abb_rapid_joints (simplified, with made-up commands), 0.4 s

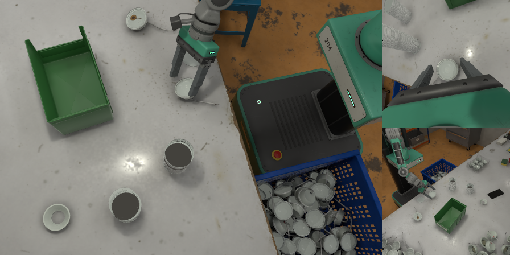R joints 28 30 26 88 -37 23 154, 584 -62 55, 35 44 -83, 35 -88 -32, 80. Torso joints 510. Camera 742 303 895, -16 -26 -95, -96 25 10
MoveAbsJ [28.0,30.0,26.4,88.3,-36.9,23.1,154.0], v10, fine, tool0;
g_MoveTo 80.2;
Set_torso [510.4];

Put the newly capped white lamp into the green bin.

MoveAbsJ [27.8,30.9,27.0,88.1,-36.6,22.0,153.4], v20, fine, tool0;
